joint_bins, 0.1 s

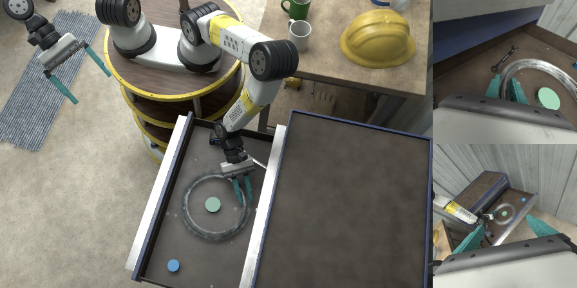R joints 3 -11 -4 127 50 55 97, 468 -54 443, 37 70 -61, 78 -59 -20, 110. L joints 49 52 18 133 6 -63 154, 553 426 27, 69 41 -59, 50 -86 -1, 26. Camera 945 483 1328, -40 -15 -90, -26 96 -4

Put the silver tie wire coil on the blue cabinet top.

128 128 128 128 128 128 128 255 128 119 130 132 132 133 128 38
